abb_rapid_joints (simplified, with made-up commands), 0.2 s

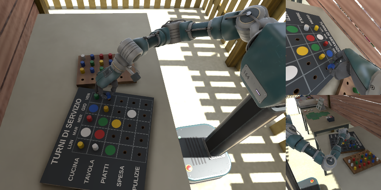R joints 45 41 -44 102 42 -75 30, 596 -140 69, 0 0 -100, 97 24 0, 12, tips 15 34 123, 23 62 125, 6 61 125, -10 42 56, -22 42 51. Torso joints 657. Base. Camera 574 315 715, -16 -55 -82, -98 18 7
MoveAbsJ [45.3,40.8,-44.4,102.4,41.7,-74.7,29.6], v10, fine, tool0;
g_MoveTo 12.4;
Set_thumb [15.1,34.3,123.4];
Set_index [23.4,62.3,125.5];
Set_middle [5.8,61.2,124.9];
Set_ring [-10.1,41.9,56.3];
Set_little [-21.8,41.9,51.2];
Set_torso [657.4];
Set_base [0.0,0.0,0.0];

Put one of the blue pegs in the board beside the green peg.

MoveAbsJ [45.1,41.1,-44.6,102.6,41.4,-74.0,29.9], v10, fine, tool0;
g_MoveTo 0.5;
Set_thumb [16.3,47.1,119.4];
Set_index [22.2,54.6,123.2];
Set_middle [5.4,55.6,122.6];
Set_ring [-10.5,41.4,56.8];
Set_little [-21.4,41.9,51.2];
